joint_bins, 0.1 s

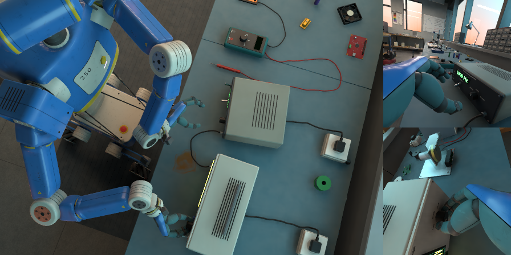R joints 21 53 -18 113 24 -79 151, 634 -329 115, 78 37 -50, 9 -86 -50, 21, tips 15 25 125, 21 64 126, 4 60 126. L joints 107 1 -121 94 -92 109 46, 499 47 92, 75 35 -56, 25 -94 -25, 60, tips 15 -9 124, 21 -85 125, 4 -85 125. Torso joints 549. Base. Camera 634 -277 1374, -11 20 -97, 90 44 -1

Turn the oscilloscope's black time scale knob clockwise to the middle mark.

127 127 129 128 129 129 129 9 129 137 124 127 122 126 128 125 126 128 128 128 128 128 128 128 160 128 128 128 128 128 128 128 128 128 128 128 128 128
